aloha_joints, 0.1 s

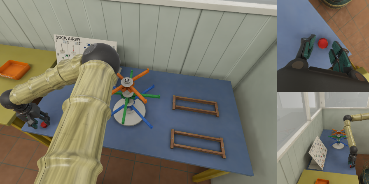R joints 87 -9 62 97 -97 -63 -106, 479 305 785, 0 -1 -100, -56 83 -1, 54. Torso joints 735. Camera 273 -302 1552, 58 14 -80, 25 -97 1
[1.520, -0.156, 1.078, 1.690, -1.685, -1.105, -1.851, 0.48, 0.735]

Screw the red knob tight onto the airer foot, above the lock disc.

[1.494, -0.163, 1.060, 1.671, -1.708, -1.092, -1.851, 0.48, 0.737]
